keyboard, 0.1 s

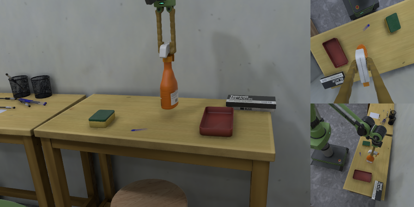R 30 148 959, 0 100 -1, -90 0 45, 23. Camera 1151, -2 33 94, 100 7 0

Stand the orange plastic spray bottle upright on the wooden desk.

> d13 f1 w20 x23
